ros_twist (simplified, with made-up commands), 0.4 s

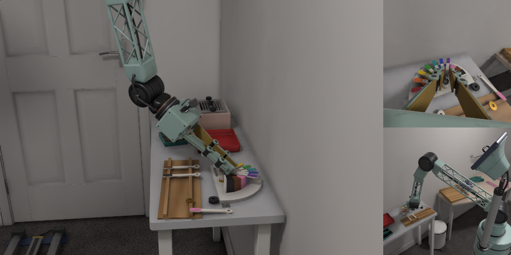R 914 217 71, 70 -34 -63, -44 -90 0, 18. Base. Camera 723 -995 649, 6 93 -35, 100 -8 -2

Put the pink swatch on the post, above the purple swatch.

twist: {linear: {x: -0.005, y: 0.002, z: 0.015}, angular: {x: 0.03, y: 0.04, z: 0.03}}
gripper: {position: 0.018}
cmd_vel: {linear: {x: 0.000, y: 0.000}, angular: {z: 0.000}}
